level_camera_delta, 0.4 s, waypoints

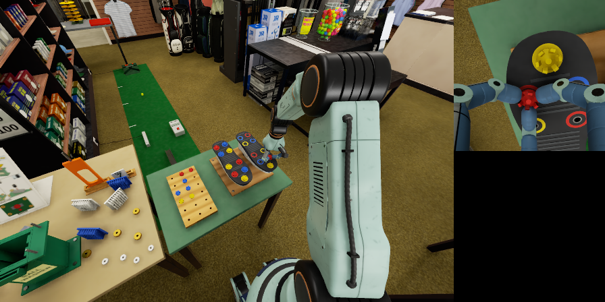R 206 643 517, 0 100 -1, -98 0 20, 18, tips 0 -18 131, 15 8 131, -14 8 131. Base. Camera 773, 0 76 66, 100 0 0

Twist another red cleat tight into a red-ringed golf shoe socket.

R500494500495559498485t500508495i489492492m511494493 B500500500
